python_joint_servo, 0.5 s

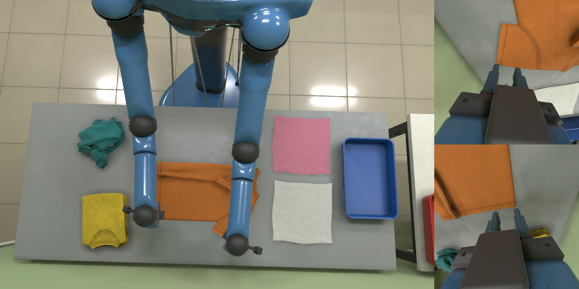R joints -17 49 52 0 -102 -84, 673 -41 87, 0 -1 -100, 98 17 0, 33. L joints 6 50 50 0 -101 -116, 699 281 86, 0 0 -100, -94 34 0, 33. Torso joints 605. Base. Camera 577 180 1452, -17 -3 -99, -21 98 1
right.servo_j([-0.288, 0.863, 0.916, -0.006, -1.779, -1.458])
right.gripper.move(0.033)
left.servo_j([0.104, 0.881, 0.881, -0.002, -1.762, -2.021])
left.gripper.move(0.033)
torso.move(0.605)
base.move(0.000, 0.000, 0.000)

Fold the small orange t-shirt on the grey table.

right.servo_j([-0.288, 0.866, 0.931, -0.006, -1.796, -1.458])
left.servo_j([0.104, 0.882, 0.901, -0.002, -1.783, -2.021])
torso.move(0.574)
